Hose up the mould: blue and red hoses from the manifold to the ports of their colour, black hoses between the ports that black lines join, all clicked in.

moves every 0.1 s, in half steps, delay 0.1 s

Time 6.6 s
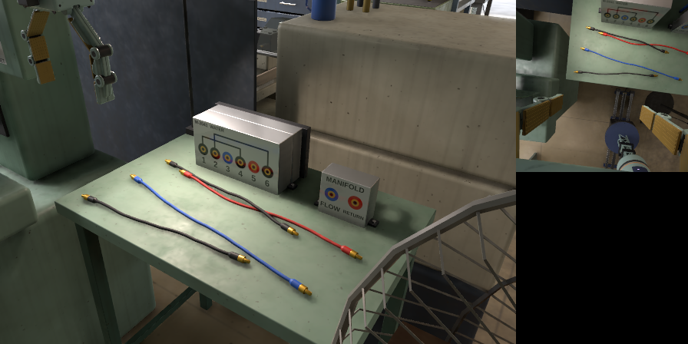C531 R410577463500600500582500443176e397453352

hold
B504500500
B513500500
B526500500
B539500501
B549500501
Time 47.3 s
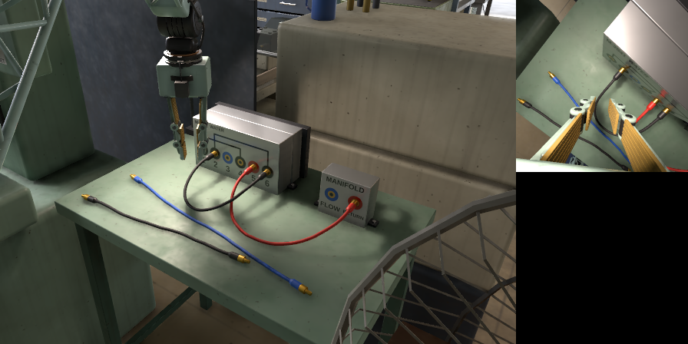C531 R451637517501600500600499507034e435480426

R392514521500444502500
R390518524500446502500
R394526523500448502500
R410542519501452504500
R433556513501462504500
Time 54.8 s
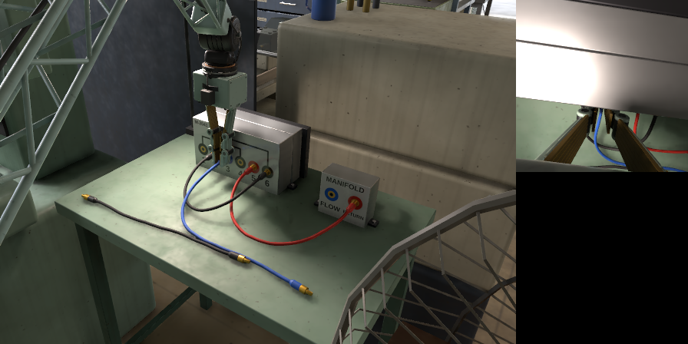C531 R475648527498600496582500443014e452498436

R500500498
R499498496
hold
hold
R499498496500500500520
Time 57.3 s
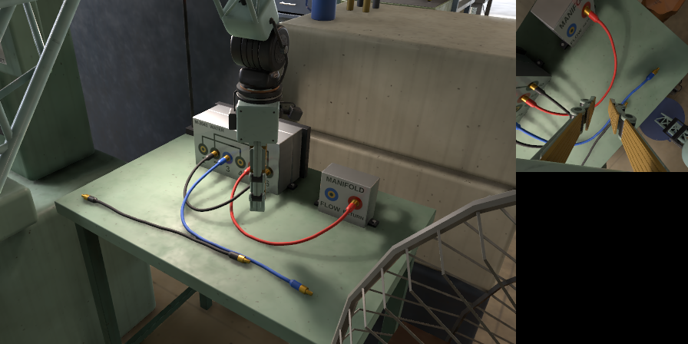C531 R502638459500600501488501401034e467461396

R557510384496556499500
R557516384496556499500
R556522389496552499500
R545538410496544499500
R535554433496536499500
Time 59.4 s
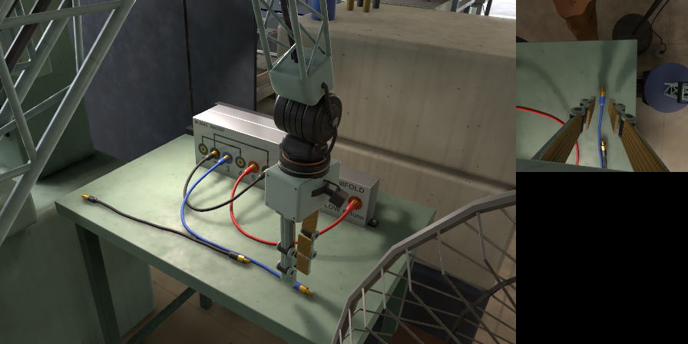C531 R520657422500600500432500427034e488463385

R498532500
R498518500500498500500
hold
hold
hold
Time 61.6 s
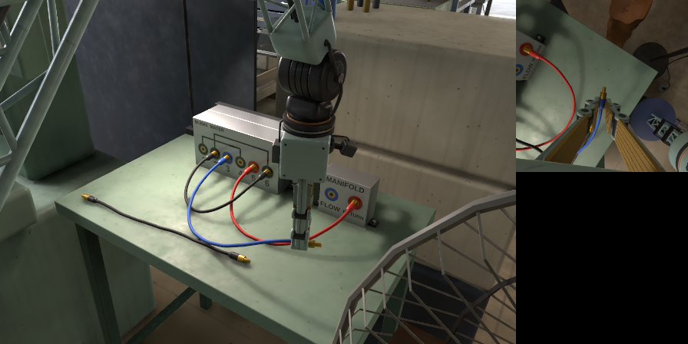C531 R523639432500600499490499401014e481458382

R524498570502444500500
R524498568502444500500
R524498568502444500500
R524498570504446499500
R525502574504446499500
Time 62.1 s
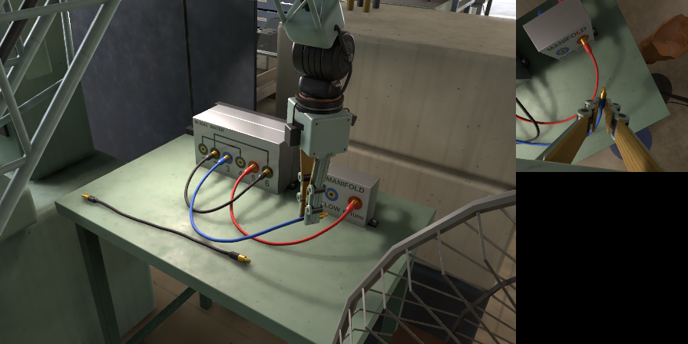C531 R530637451499600498541499409014e483465391

R528504576504444499500
R528514576502444500500
R528528569502452500500
R526542561503462497500
R519546543505478497500
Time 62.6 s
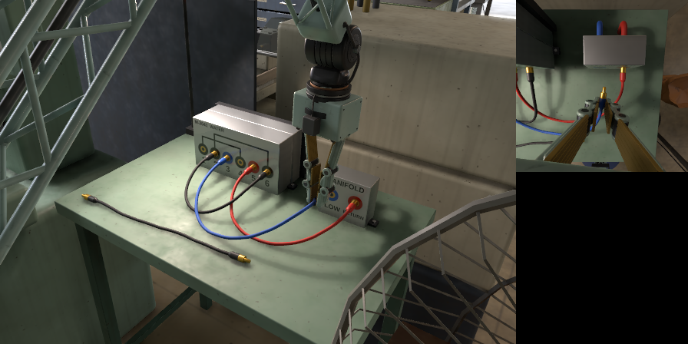C531 R537641470499600498578499438014e488477402

R512542524
R506524509504498499500
R502508501502500500500
hold
hold
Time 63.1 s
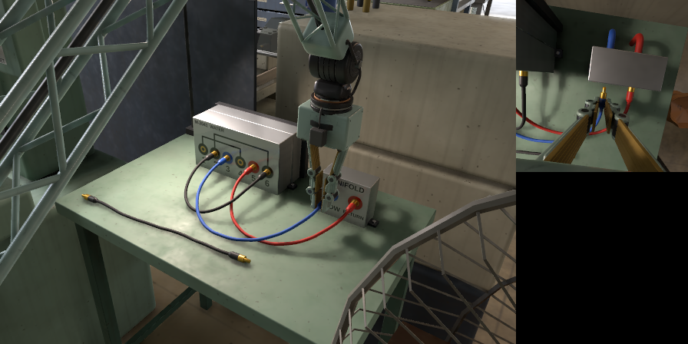C531 R539648474500600500582500443014e490482405

hold
R504500507
R507500513
R508500515
R507500513
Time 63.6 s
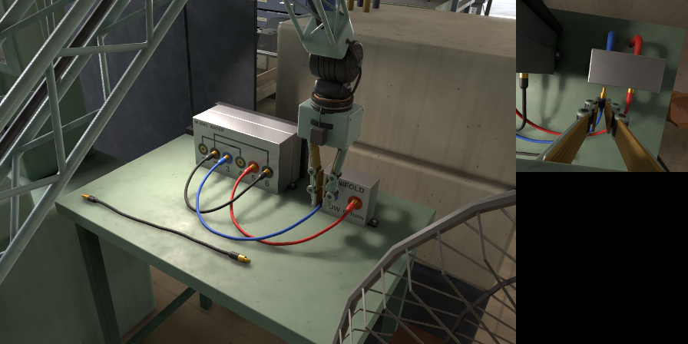C531 R540648476500600500582500443014e490482406

R509500512
R509500512
R510500514502500500500
R513500517
R513500519
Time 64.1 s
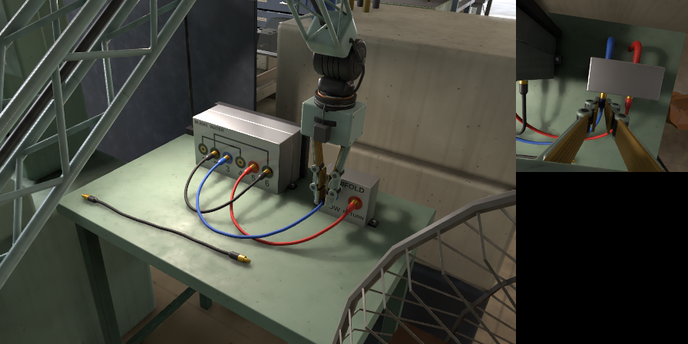C531 R542648479500600499582500443014e492485408

R516500523
R519500526
R517500527
R517500525
hold
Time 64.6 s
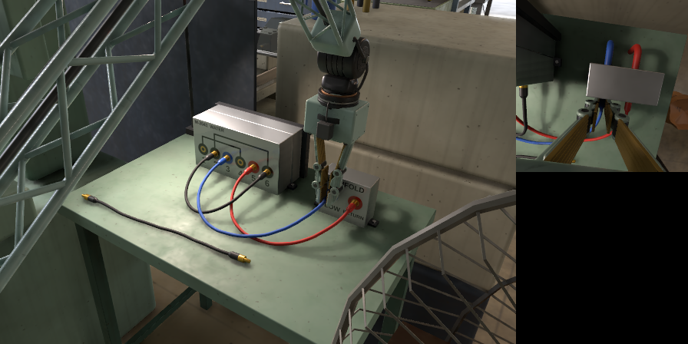C531 R543648480498600497582500443014e493488409

hold
R509500512
R503500503
R500500498
R497500497
hold
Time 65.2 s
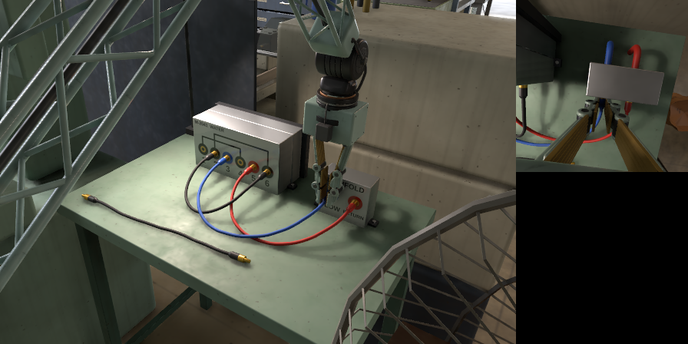C531 R543648480500600500582500443014e492485408

hold
R497498497500500500520
hold
hold
R500500500
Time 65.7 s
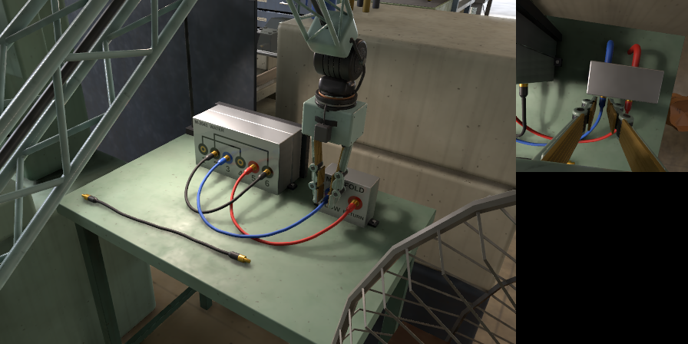C531 R542648479500600500582500443034e492484407

hold
hold
R494474491
R482448480500504500500
R458434463500520500500
R437444454498538500500
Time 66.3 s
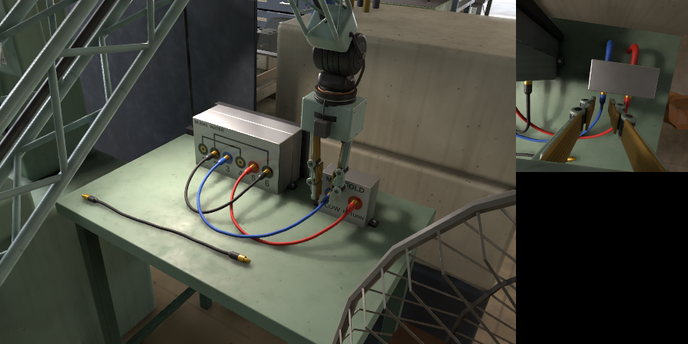C531 R540641477501600501581500441034e487477402

R423468449498550500500
R419488450499556502500
R420506452499558502500
R421510456497556503500
R423510456497556503500
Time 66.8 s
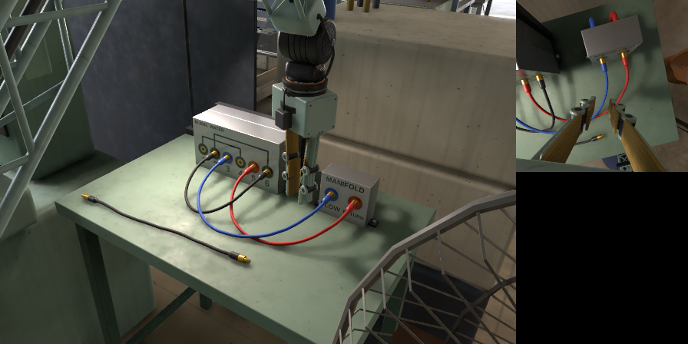C531 R522636465501600501549501413034e477465396

R425512457497556503500
R425512457499556504500
R426514459499556504500
R425516457499556502500
R423526458499556502500
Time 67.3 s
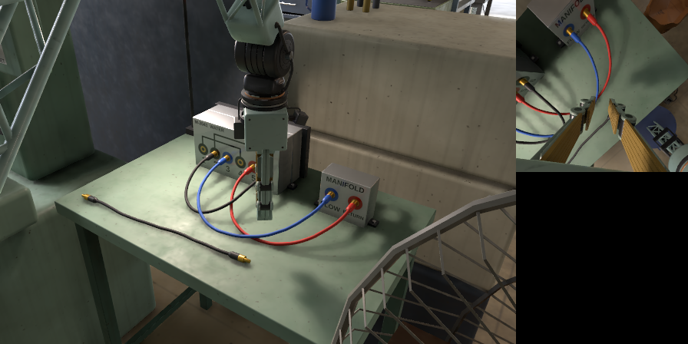C531 R500639453501600501494501400034e466458392

R432542462499552502500
R447554470499548502500
R469558483497536505500
R486550493499522504500
R497530497499510502500
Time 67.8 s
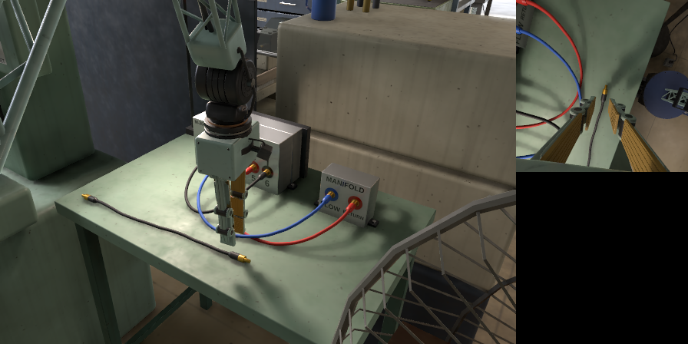C531 R486652445501600500454500411034e464462399

hold
hold
hold
R504520499
R505540497
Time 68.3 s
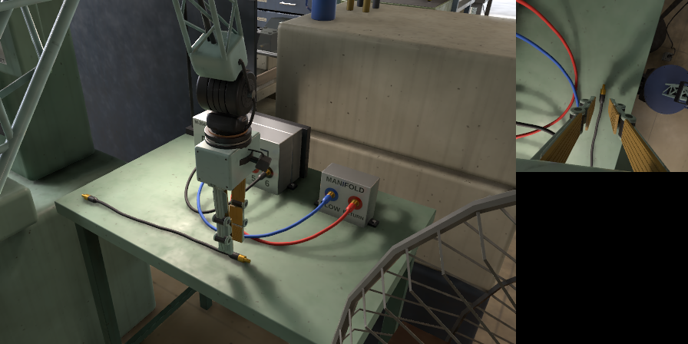C531 R486654445500600500452500412034e465463400

R505546497
R501534498
R500518500
hold
hold
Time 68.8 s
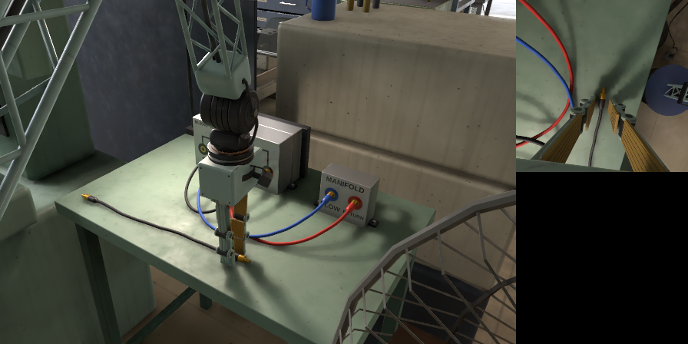C531 R487663445500600500452500412034e468469405

hold
R500500500500500500466
hold
hold
hold
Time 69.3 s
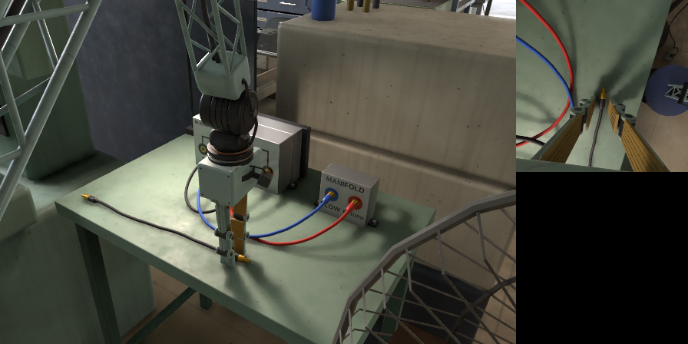C531 R487663445500600500452500412025e467469405

hold
hold
hold
hold
R500470500500492500500
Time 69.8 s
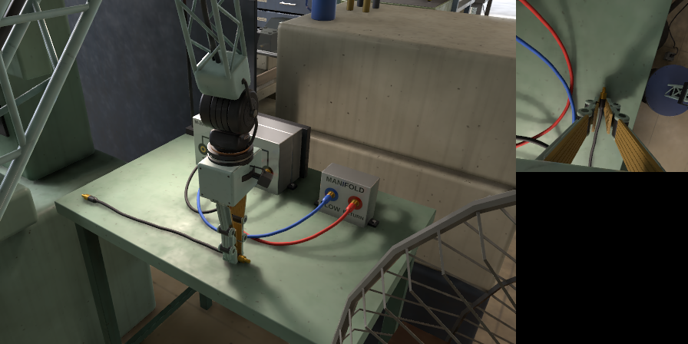C531 R487663445500600500452500412014e467469405

R500436502500482500500
R497404513500464500500
R496400532500452500500
R491418562498444500500
R490446589498442500500
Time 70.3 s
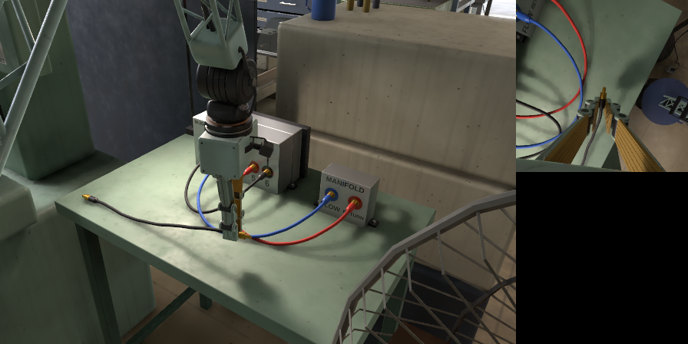C531 R486643449501600501479501402014e459457394

R488478606498442500500
R486492609500442500500
R486500609502440501500
R484500607504440501500
R485500609504442501500
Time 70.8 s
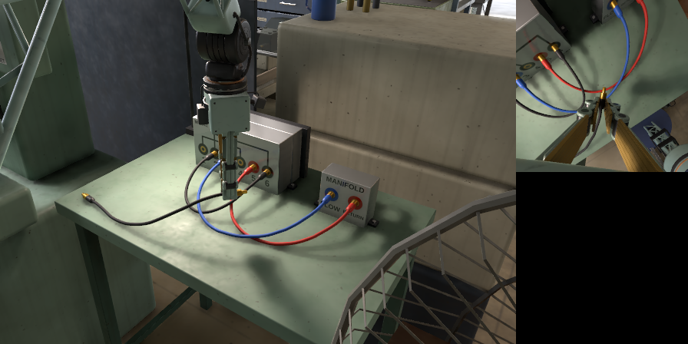C531 R483638476500600497532498405014e455465406

R485500611504442501500
R487504617504442501500
R488510616504444501500
R495528600504454501500
R499546579506466500500
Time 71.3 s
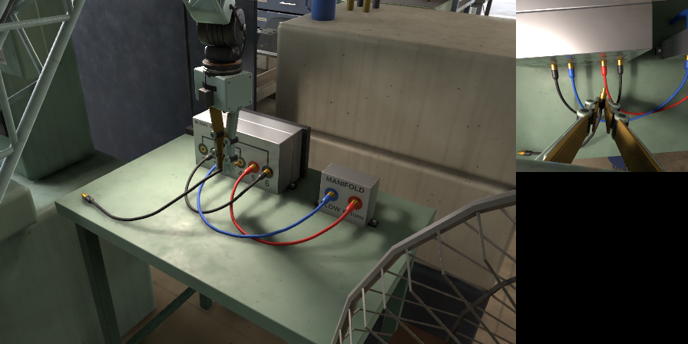C531 R479639505500600497575498434014e454480422

R505550552506480500500
R507542529506494499500
R507526511
hold
hold
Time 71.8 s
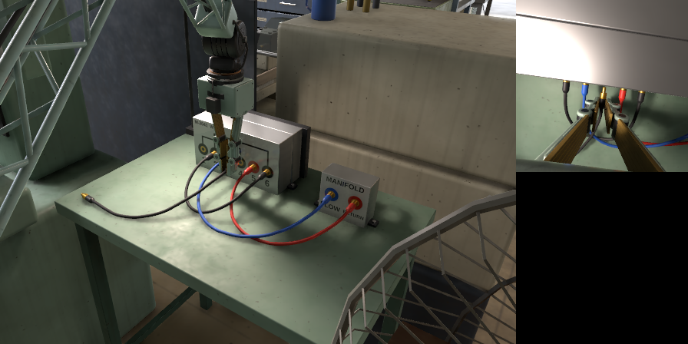C531 R481648515500600499582500443014e455488428

hold
R500502500
hold
R501500504
R504500509
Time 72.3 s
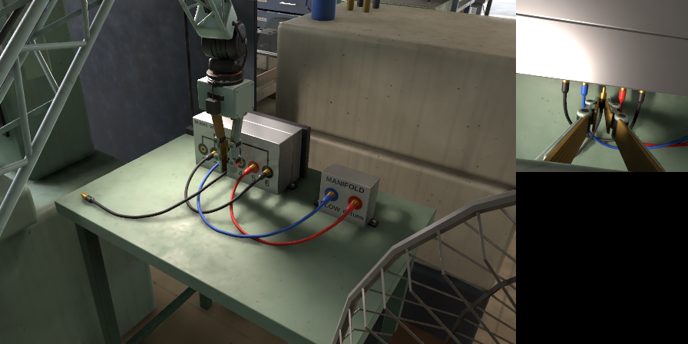C531 R481648515500600500582500443014e455488428

R507500513
R509502512
R509500512
R509498512
R509498512
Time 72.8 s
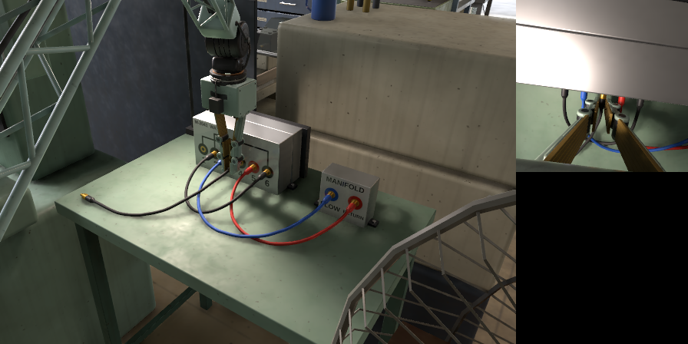C531 R482649518500600499582500443014e456490430

R510502516
R514500521
R517500525
R517502525
R520502530
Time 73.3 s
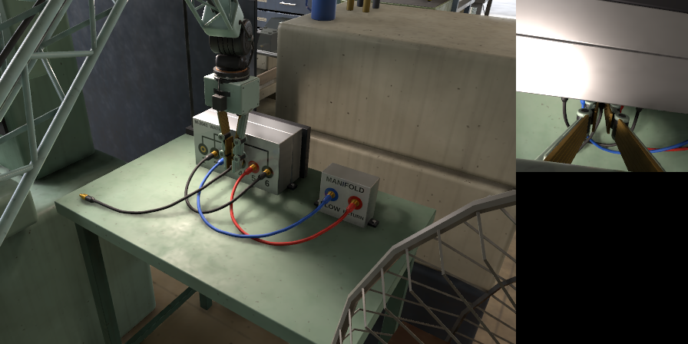C531 R484648520499600497582499443014e457494432

R520502530
hold
hold
R507502513
R501502504
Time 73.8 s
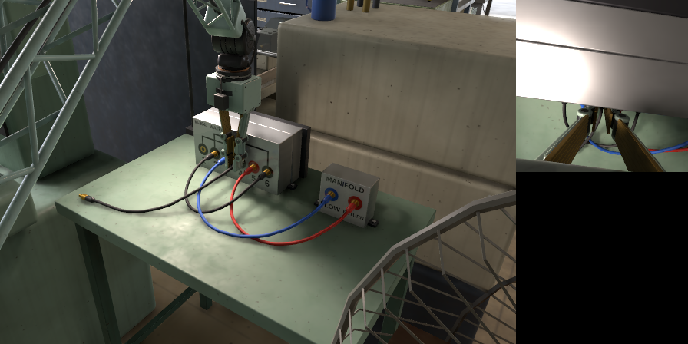C531 R484648521499600497582500443014e457494432

R500500498
R499500496
R499500496
hold
hold
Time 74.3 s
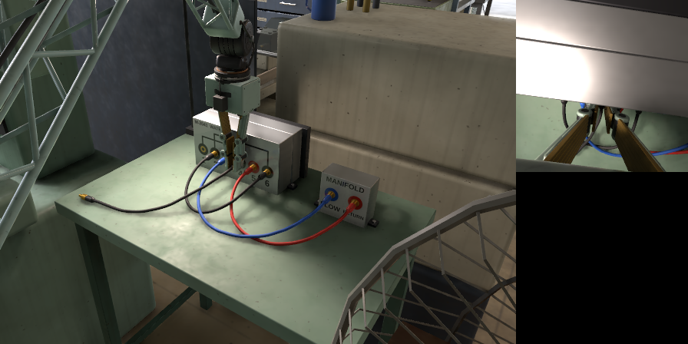C531 R484648521500600500582500443014e457492431

R499500496500500500520
hold
hold
hold
hold
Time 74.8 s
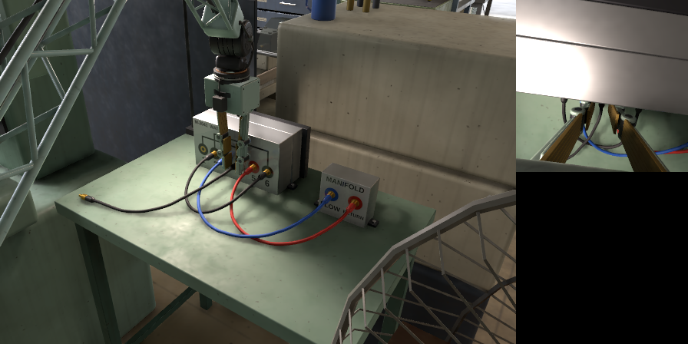C531 R484648520500600500582500443034e457492431

hold
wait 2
R492472492
R479444481500496500500
R445428471500480500500
R411442467500462500500
